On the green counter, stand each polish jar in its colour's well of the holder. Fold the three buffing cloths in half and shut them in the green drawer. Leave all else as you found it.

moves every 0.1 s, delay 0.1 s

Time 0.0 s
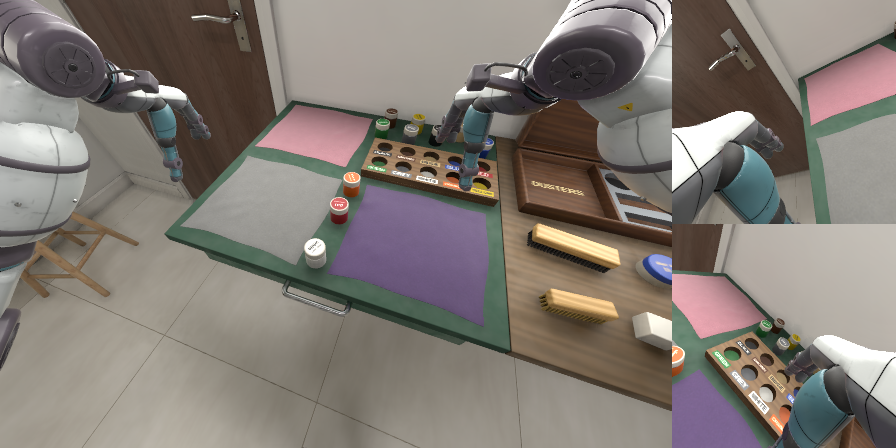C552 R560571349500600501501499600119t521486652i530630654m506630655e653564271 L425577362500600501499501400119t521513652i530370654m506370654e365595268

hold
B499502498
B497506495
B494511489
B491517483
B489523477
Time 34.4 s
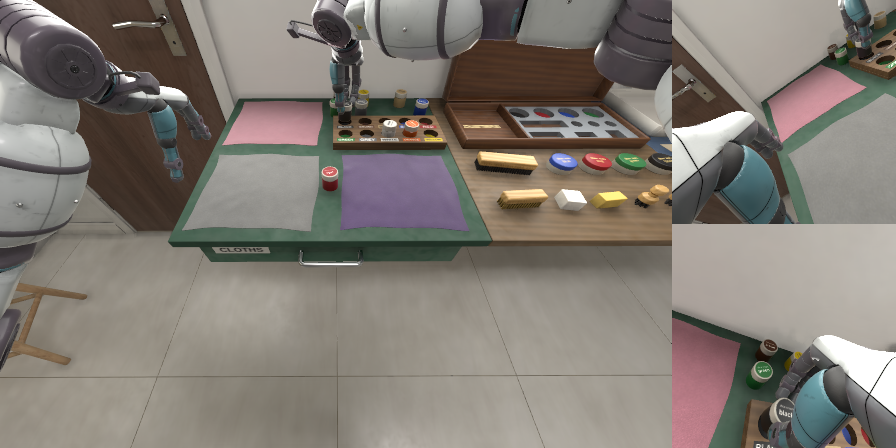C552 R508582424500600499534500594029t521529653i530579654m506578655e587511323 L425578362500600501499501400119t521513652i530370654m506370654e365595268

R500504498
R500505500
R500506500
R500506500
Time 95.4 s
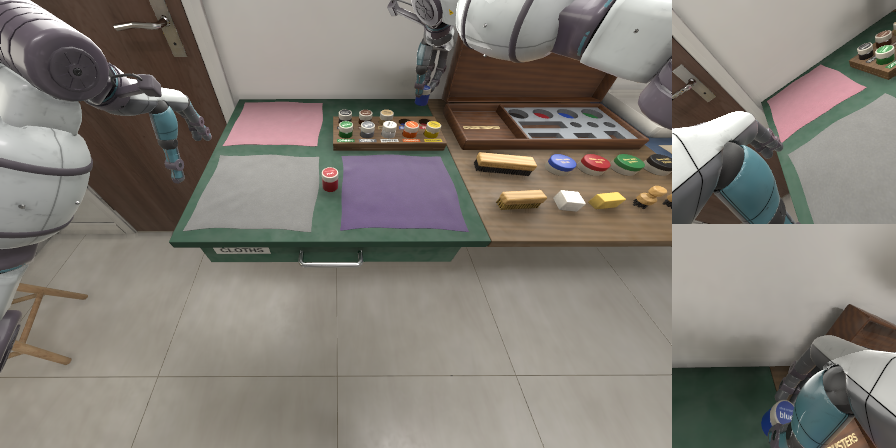C552 R566578440500600500562500579029t521527653i530575655m506577654e606522318 L425578362500600501499501400119t521513652i530370654m506370654e365595267

R474498468
R476504469
R478510472
R486515482
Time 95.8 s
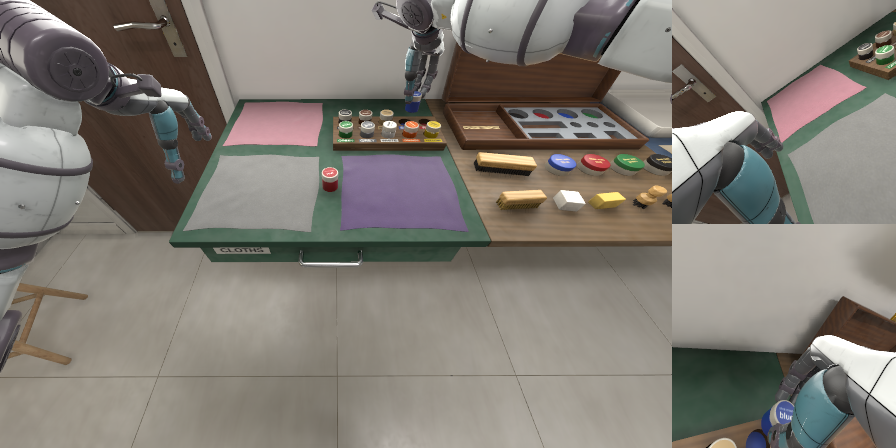C552 R556578428500600501561499579029t520527653i530575655m506577654e612520315 L425578362500600501499501400119t521513652i530370654m506370654e365595267

R493517492e500502500
R499512498e499501501
R499504500
hold
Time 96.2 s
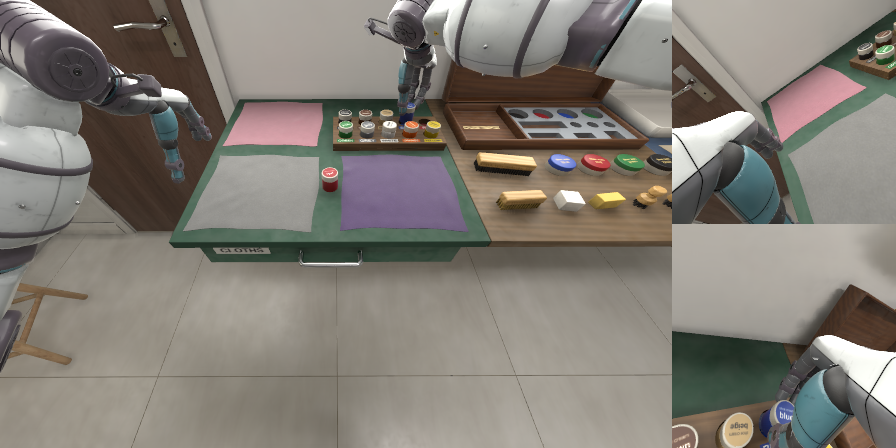C552 R554583424500600500561500579029t520527653i530575655m506577654e613520314 L425578362500600501499501400119t521513652i530370654m506370654e365595267

hold
hold
R501501500
R501501501
R502503502
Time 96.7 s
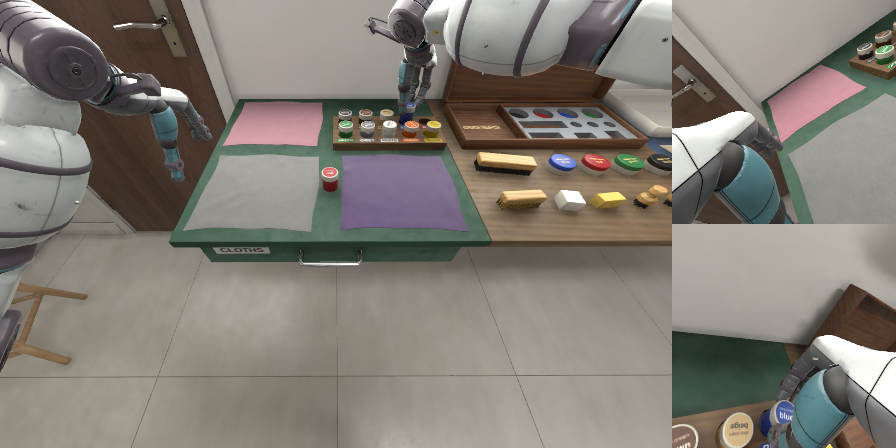C552 R554583424500600500562500579029t520527653i530575655m506577654e613520314 L425578362500600501499501400119t521513652i530370654m506370654e365595267

R501504501
R500505500
R500505500
R500505500
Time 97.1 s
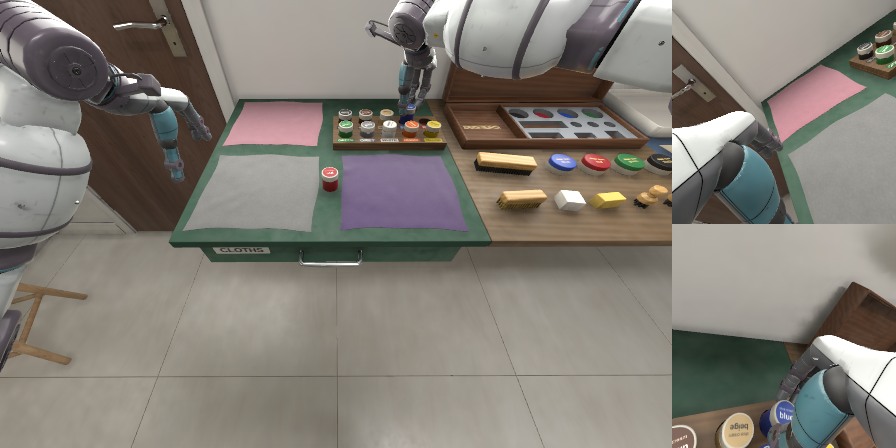C552 R554584425500600500562500579029t520527653i530575655m506577654e613521315 L425578362500600501499501400119t521513652i530370654m506370654e365595267

R500506500
R500505500t503517497
R500506500
R500505500
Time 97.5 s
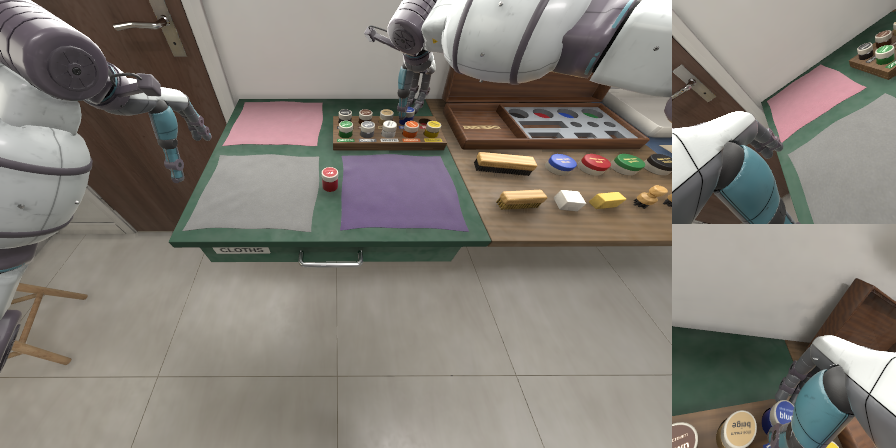C552 R554586425500600500561500579029t521527653i530575655m506577654e613522315 L425578362500600501499501400119t521513652i530370654m506370654e365595267

R500506500
R500504500
hold
R500500500
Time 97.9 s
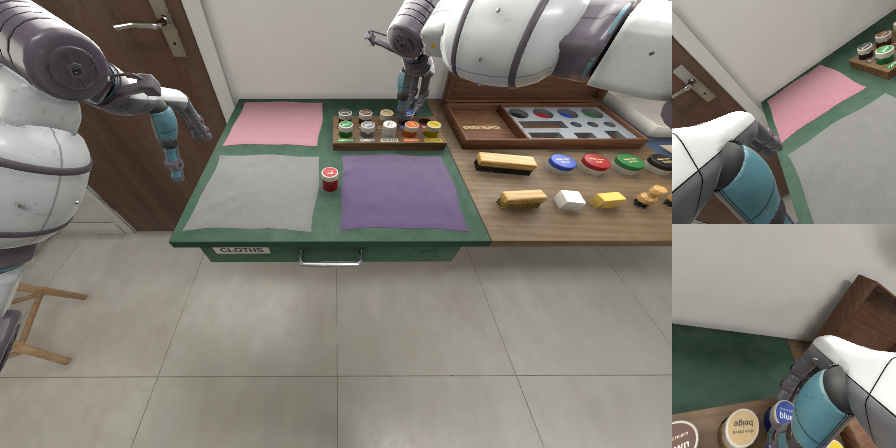C552 R554588425500600500562500579029t521527653i530575655m506577654e613523315 L425578362500600501499501400119t521513652i530370654m506370654e365595268

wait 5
Rt502511498i500493498m500497499
Rt500502500i500499500m500499500
Rt500499500i500501500m500501500
hold
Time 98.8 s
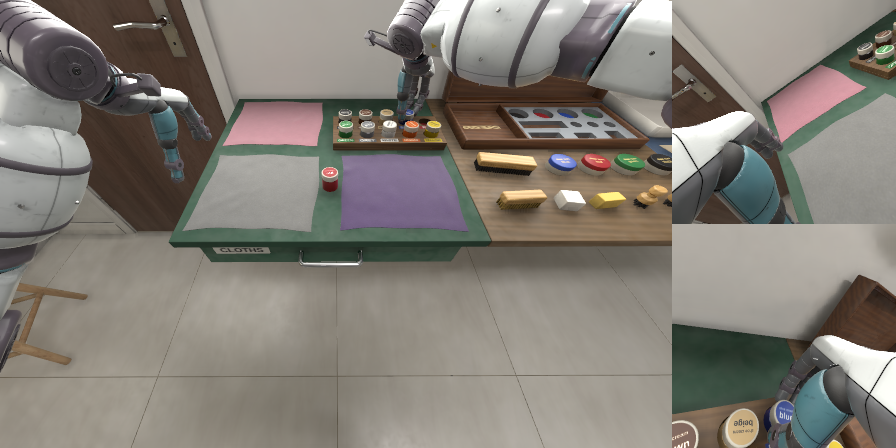C552 R554588425500600500562500579030t521526653i530576655m506577654e613523315 L425578362500600501499501400119t521513652i530370654m506370654e365595268

Rt500499500i500501500m500501500
Ri500501500m500501500
Rt500496500i500504500m500505500
Rt501494499i500511499m500513499
Rt501496500i500512500m500511500
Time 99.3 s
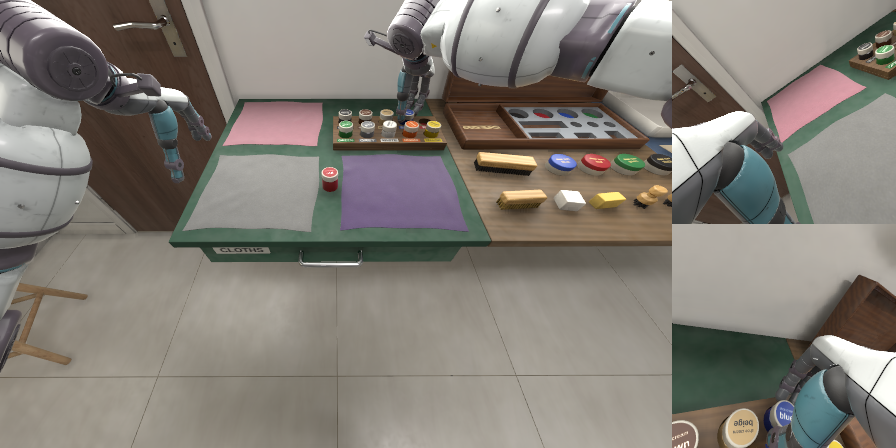C552 R554588425500600500562500579037t521523654i530579655m506581654e613523315 L425578362500600501499501400119t521513652i530370654m506370654e365595268

Rt501500500i500509500m500506500
Rt500503500
Rt500504500
Rt500504500
Rt500504500
hold
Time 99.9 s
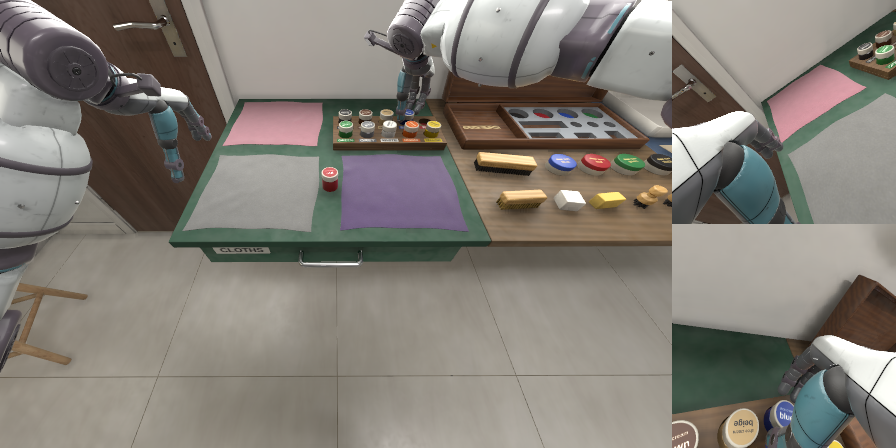C552 R554588425500600500562500579045t522524653i530590655m506589654e613523315 L425578362500600501499501400119t521513652i530370654m506370654e365595267

hold
hold
R500495500
R499488500
R499480499
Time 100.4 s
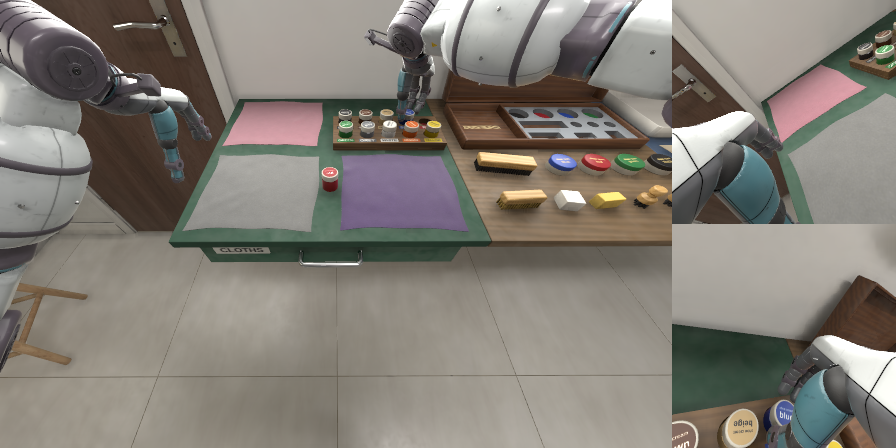C552 R554587425500600500561500579044t522526653i530590655m506589654e613523315 L425578362500600501499501400119t521513652i530370654m506370654e365595267

R497476497t500499500i500502500m500502500
R491477489t500496500i500505500m500505500
R482482479m500505500
R474490470
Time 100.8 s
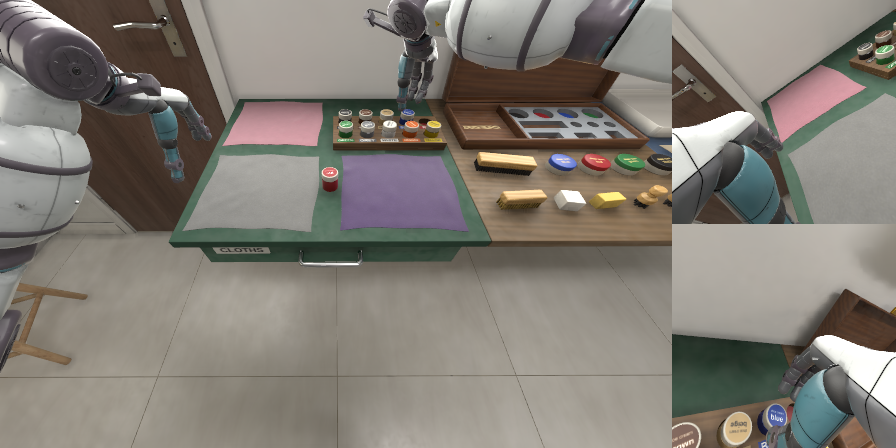C552 R552578422500600500562500579048t522524653i530593655m506592654e613519314 L425578362500600501499501400119t521513652i530370654m506370654e365595267

R469495465
R466499463
R466499462
R466499462
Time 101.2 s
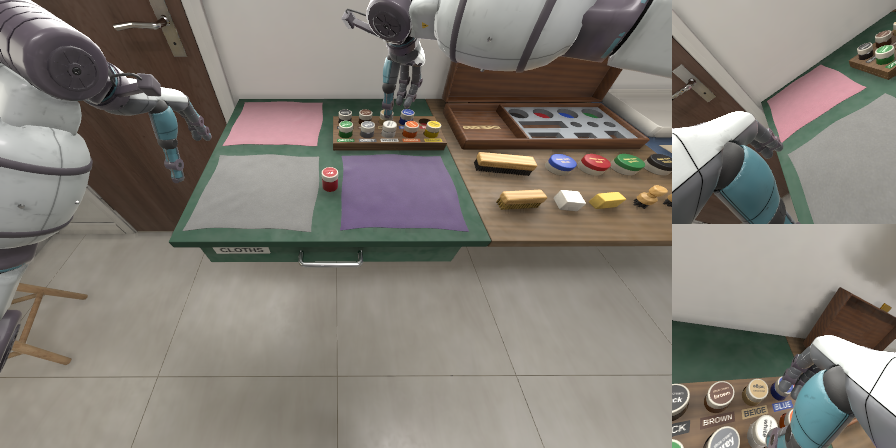C552 R540576408500600501562499579052t522522653i530595655m506594654e614517313 L425578362500600501499501400119t521513652i530370654m506370654e365595268

R466500462
R465500462
R466500461
R466500461e487495506
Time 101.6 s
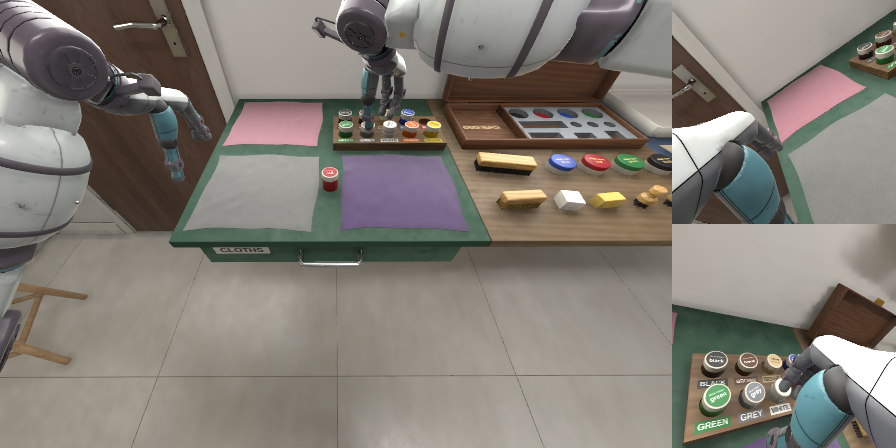C552 R526576393500600501562499579052t522522653i530595655m506594654e612516314 L425578362500600501499501400119t521513652i530370654m506370654e365595268

R466500461e484494507
R465499462
R465499462e480486507
R465501462e476477507
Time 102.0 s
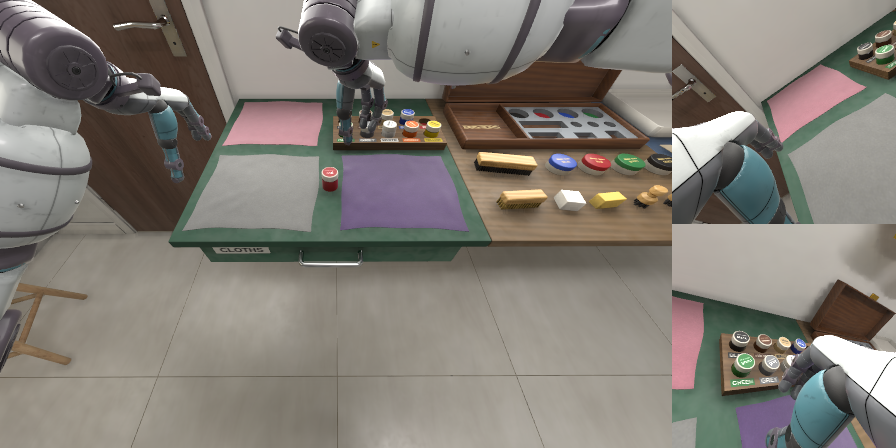C552 R513576377500600501562499579052t522522653i530595655m506594654e606514317 L425578362500600501499501400119t521513652i530370654m506370654e365595268

R467503463e473466504
R473512468e475479505
R480521476e481496506
R488528487e489512507
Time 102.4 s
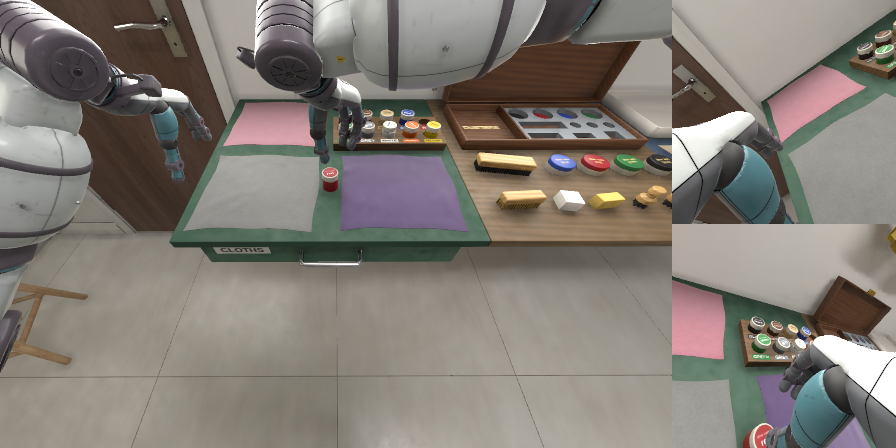C552 R501579364500600501562499579052t522522653i530595655m506594654e597504319 L425578362500600501499501400119t521513652i530370654m506370654e365595268

R494528495
R498522498
R499516498
R500508499
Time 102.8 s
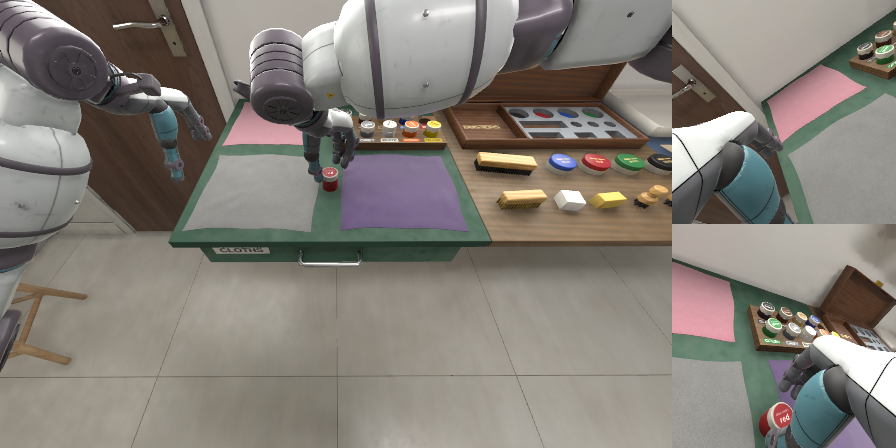C552 R499589361500600500562500579052t522522653i530595655m506594654e593509321 L425578362500600501499501400119t521513652i530370654m506370654e365595267

hold
hold
R500500500t500505500i500495500m500497500
Rt500506500i500494500m500495500
Rt500506500i500494500
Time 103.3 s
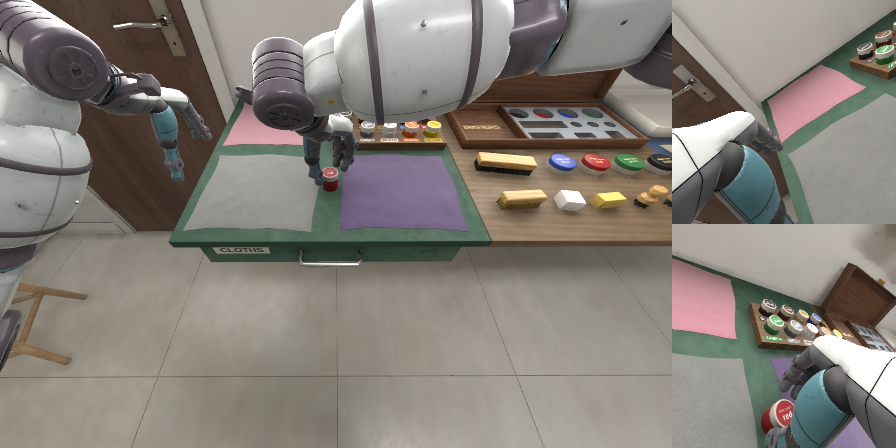C552 R499590361500600500561500579051t522523653i530594655m506594654e593510322 L425578362500600501499501400119t521513652i530370654m506370654e365595267

Rt500504500i500493500m500495500
Rt500499500i500493500m500495500
Ri500493500m500495500
Ri500493500m500495500
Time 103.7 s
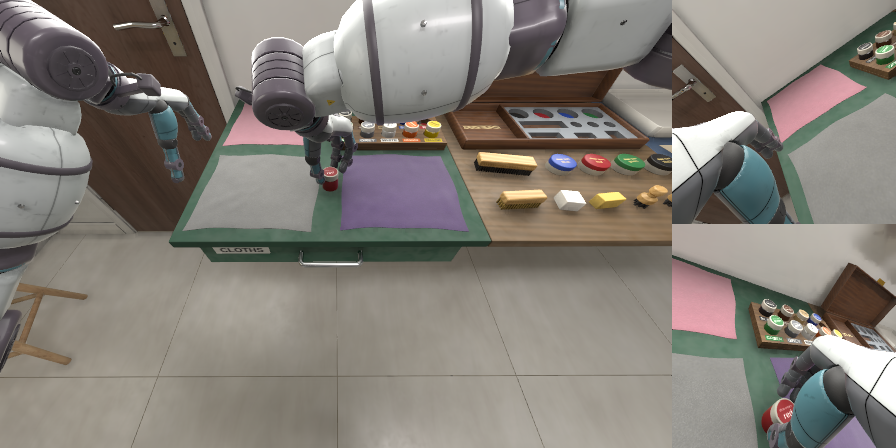C552 R499590361500600500561500579038t522528653i530585655m506587654e593510322 L425578362500600501499501400119t521513652i530370654m506370654e365595268

Ri500493500m500495500
Ri500493499m500495500
Ri500498499m500495500
Rm500495500
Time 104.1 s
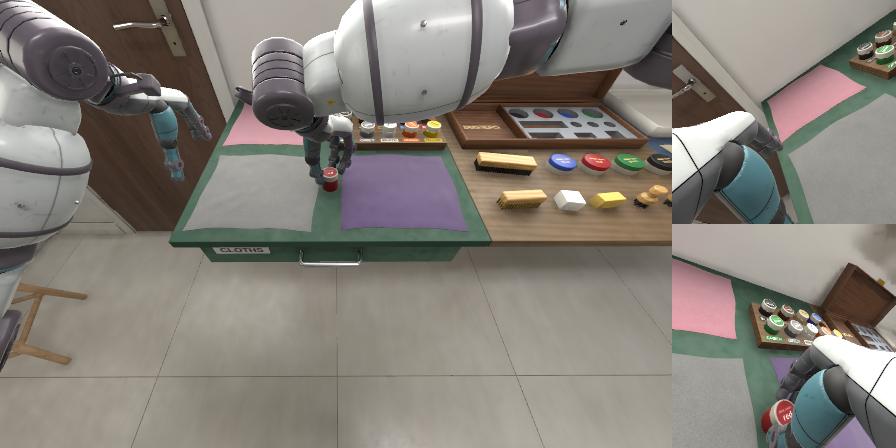C552 R499590361500600500561500579034t522525653i530578655m506581654e593510322 L425578362500600501499501400119t521513652i530370654m506370654e365595268

Rm500495500
Rt500503500m499500500
Rt500509499i500496499m500499499
Rt501514498i500493499m500498499
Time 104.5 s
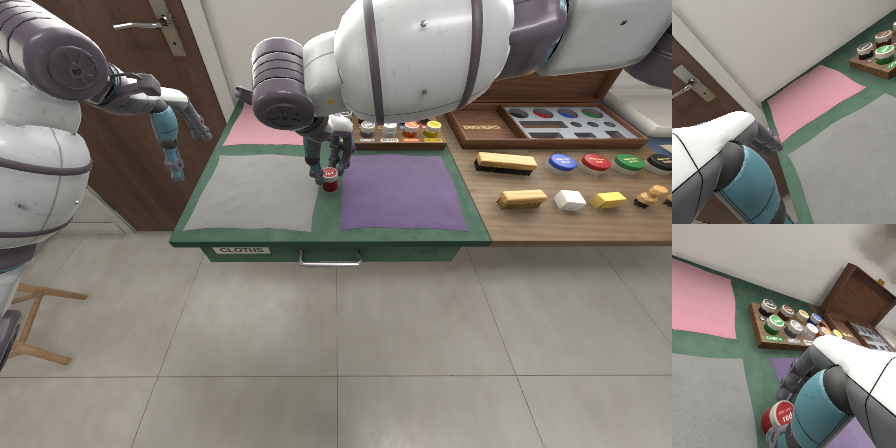C552 R499590361500600500561500579032t522525653i530577654m506577655e593510322 L425578362500600501499501400119t521513652i530370654m506370654e365595268

Rt501514497i500492498m501496498
Rt500511498m500495498
Rm500494498
Ri499493498
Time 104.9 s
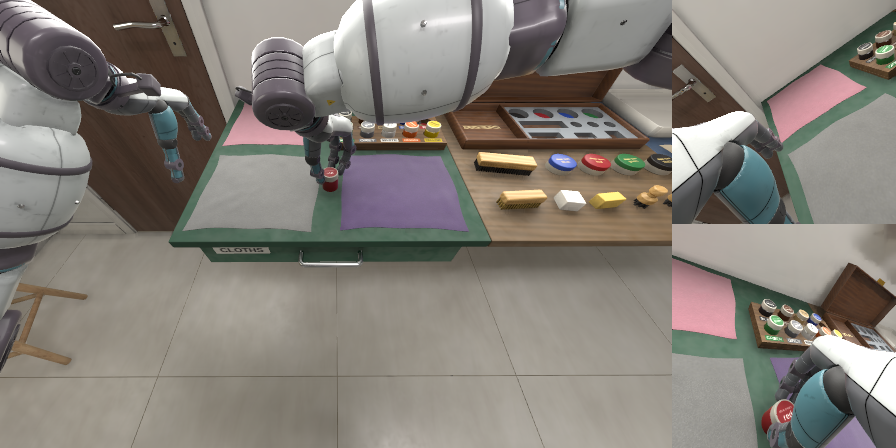C552 R499590361500600500561500579029t522528653i530576655m506579655e593510322 L425578362500600501499501400119t521513652i530370654m506370654e365595268

hold
hold
R500495500
R500490500
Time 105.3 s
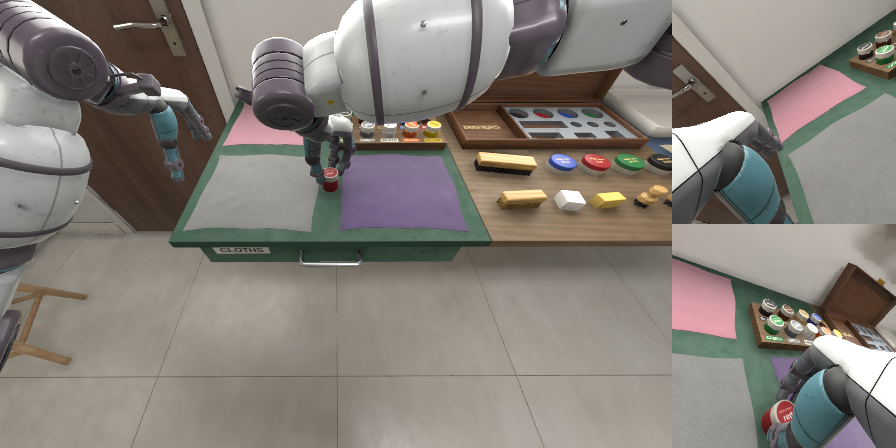C552 R499590361500600500561500579029t521528653i530576654m505578655e593510322 L425578362500600501499501400119t521513652i530370654m506370654e365595268

R500483500
R500480500
R502475502
R505471504
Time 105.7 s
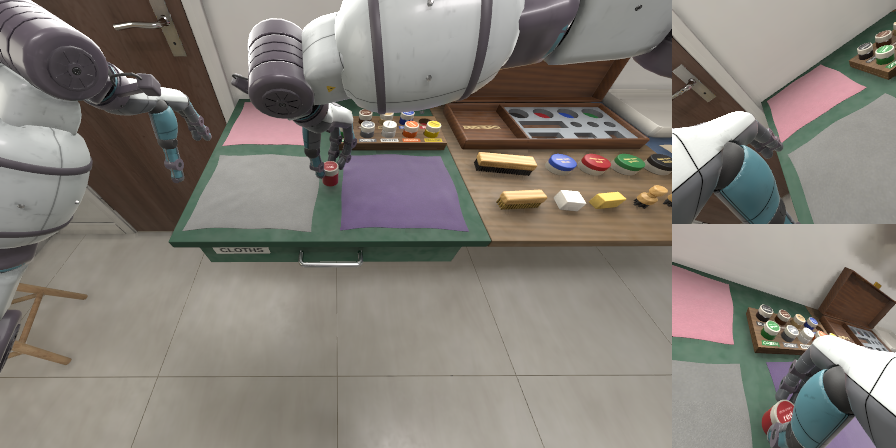C552 R499584361500600500561500579029t521528653i530576654m505578655e593507321 L425578362500600501499501400119t521513652i530370654m506370654e365595268

R512470511t500513498i500492498
R519474517t500514498i500491498
R527483525t501516497i500490497m501494498
R532491529
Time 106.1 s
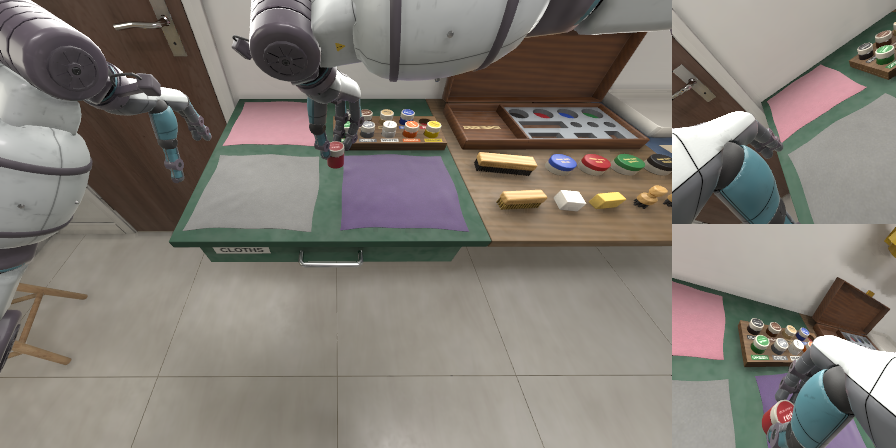C552 R503573365500600500561500579029t521528653i530576655m505578655e598502318 L425578362500600501499501400119t521513652i530370654m506370654e365595268

R535498531i499491497e523501490
R535499531e522501490
R535500530e521501490
R535499531
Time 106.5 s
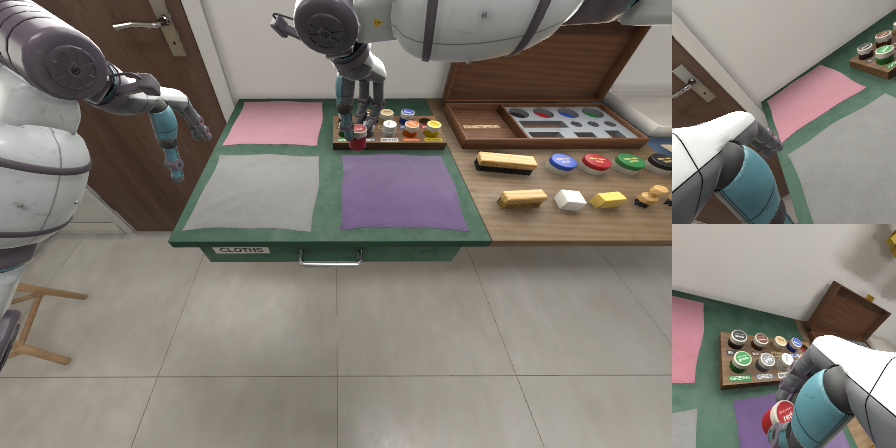C552 R516571377500600499561500579029t521528653i530575655m506578655e606502314 L425578362500600501499501400119t521513652i530370654m506370654e365595267

R535500531
R535500531
R534500531
R534500531
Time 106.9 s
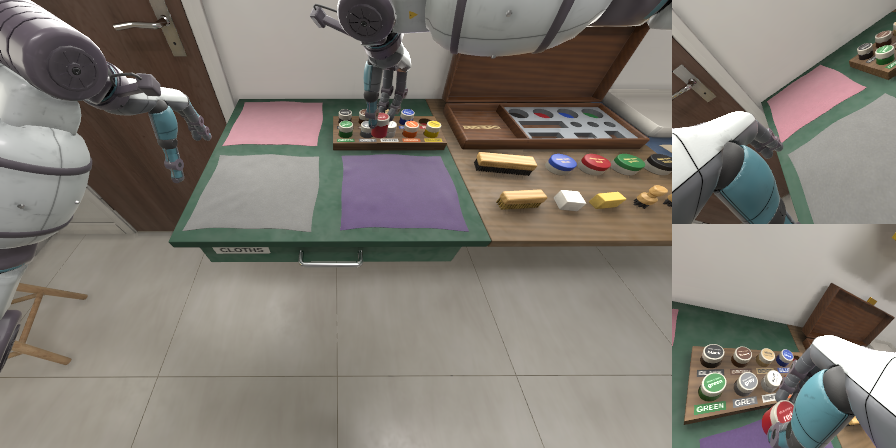C552 R530571389500600499561500579029t521528653i530575655m506578655e613504311 L425578362500600501499501400119t521513652i530370654m506370654e365595267

R534500530
R535500530
R535500531
R535500531
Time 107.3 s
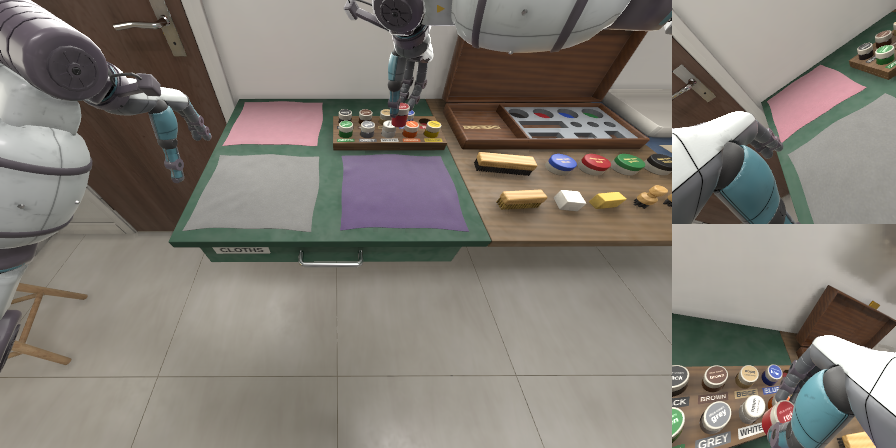C552 R544571401500600499562501579029t521528653i530575655m506578655e618506309 L425578362500600501499501400119t521513652i530370654m506370654e365595267

R535500531e505501497
R535499531
R533499530
R530502527
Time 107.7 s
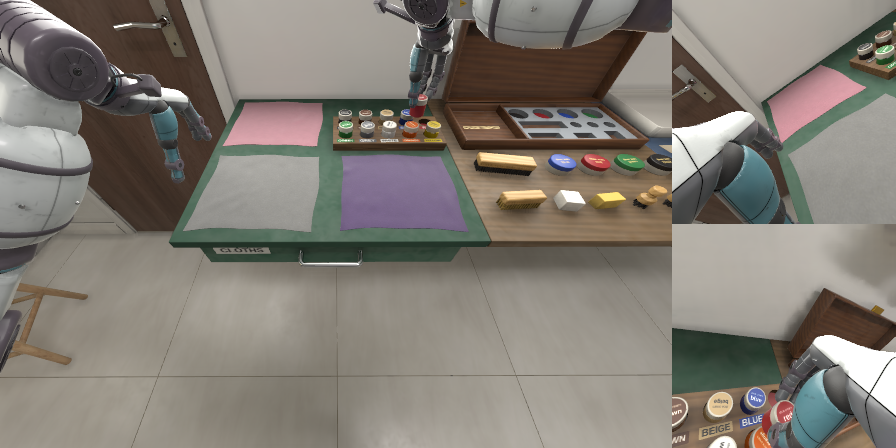C552 R558571414500600499561501579029t521528653i530575655m506578655e620508308 L425578362500600501499501400119t521513652i530370654m506370654e365595267

R524510522
R517517516
R509522508
R503521503
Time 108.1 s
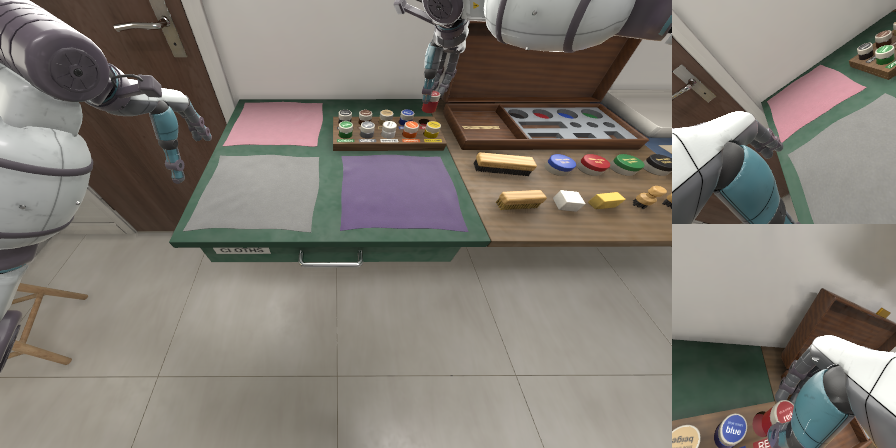C552 R568575423500600499562501579029t521528653i530575655m506578655e620511309 L425579362500600501499501400119t521513652i530370654m506370654e365595267

R500518500
R500512500
R500507500
hold
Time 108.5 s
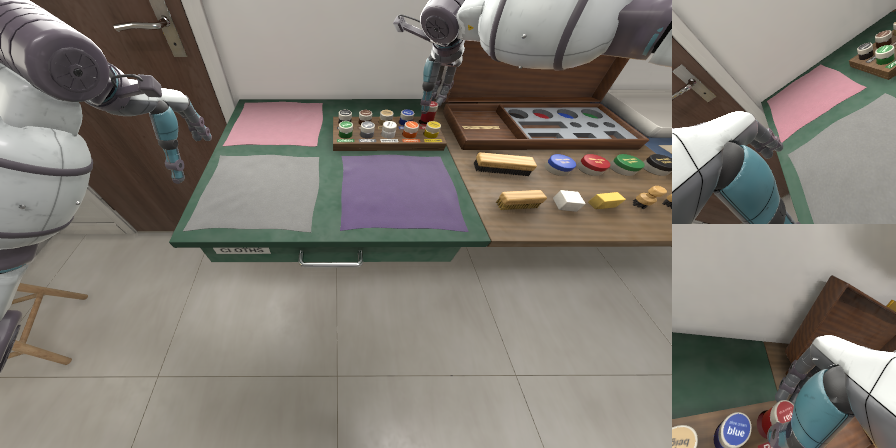C552 R569582424500600500562500579029t521528653i530575655m506578655e620515309 L425579362500600501499501400119t521513652i530370654m506370654e365595267

hold
hold
hold
R499501501
R499502502
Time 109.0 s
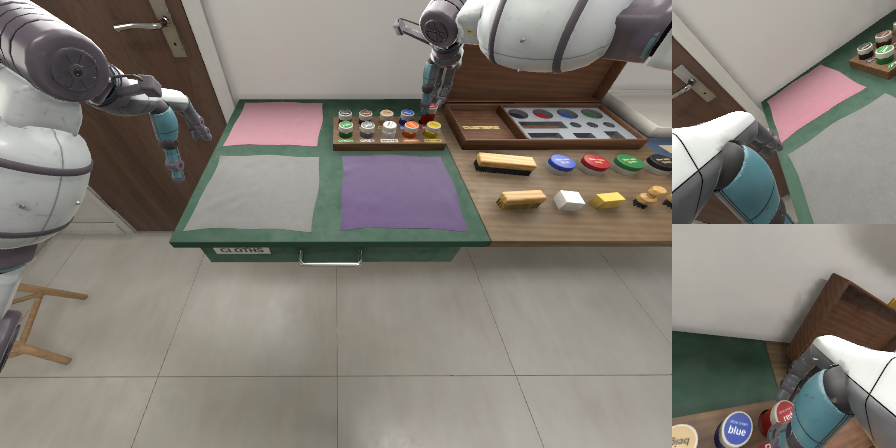C552 R569583424500600500561500579029t521528653i530575655m506578655e620515309 L425579362500600501499501400119t521513652i530370654m506370654e365595267

R499503501
R500504500
R500505500
R500506500
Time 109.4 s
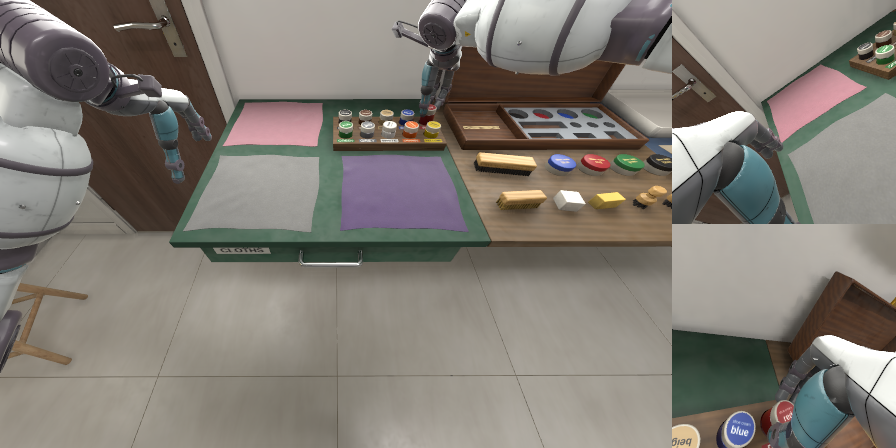C552 R569584425500600500561500579029t521528653i530575655m506578655e620516310 L425579362500600501499501400119t521513652i530370654m506370654e365595267

R500505500
R500505500
R500505500
R500506500
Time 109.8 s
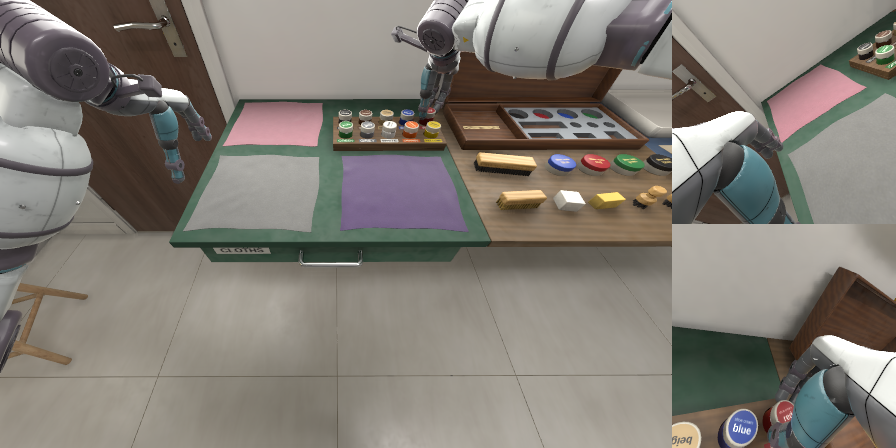C552 R569587425500600500561500579029t521528653i530575655m506578655e620517310 L425579362500600501499501400119t521513652i530370654m506370654e365595267

R500506500
R500505500
R500503500
R500500500
hold
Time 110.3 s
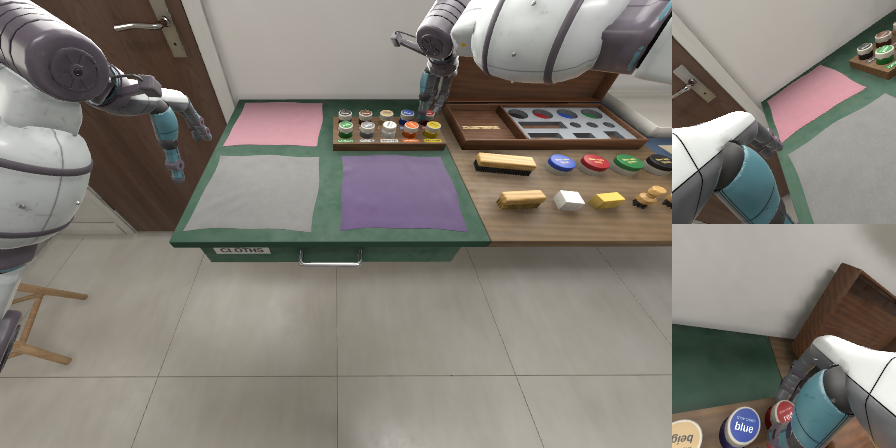C552 R569588425500600500562500579029t521528653i530576655m506578655e620518310 L425578362500600501499501400119t521513652i530370654m506370654e365595268

hold
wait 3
Rt501509498i500495498m500496498
Rt500502500i500499500m500499500
Rt500499500i500501500m500501500
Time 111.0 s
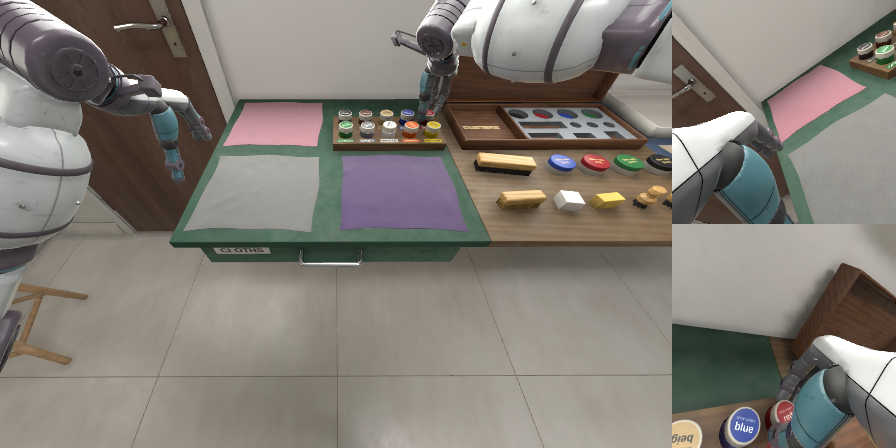C552 R569588425500600500561500579029t521528653i530576655m506578655e620518310 L425579362500600501499501400119t521513652i530370654m506370654e365595267

hold
Rt500499500i500501500m500501500
Ri500501500m500501500
Rt500496500i500504500m500504500
Rt500494499i500512499m500511499
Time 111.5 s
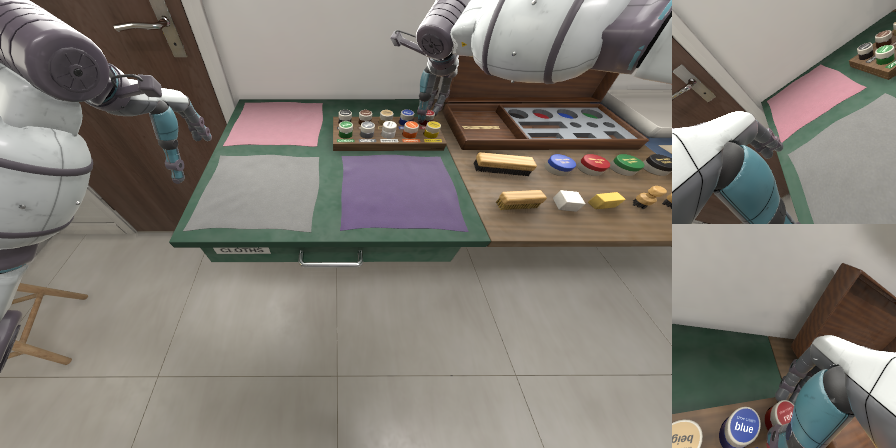C552 R569588425500600500561500579033t521525654i530578655m506580655e620518310 L425579362500600501499501400119t521513652i530370654m506370654e365595267

Rt500496500i500512500m500509500
Rt501500500i500508500m500506500
Rt501503500
Rt500504500
Rt500504500
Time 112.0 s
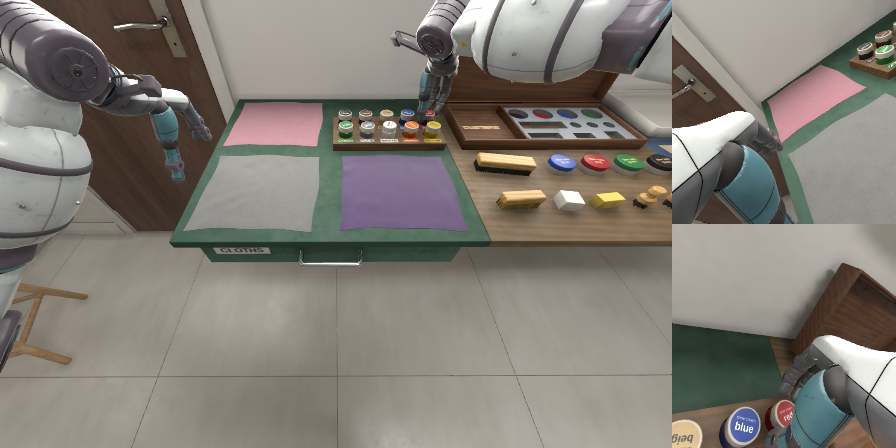C552 R569588425500600500561500579046t521523653i530589655m506589655e620518310 L425579362500600501499501400119t521513652i530370654m506370654e365595267

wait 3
R500499500
R500498500
R500496500
R500494500
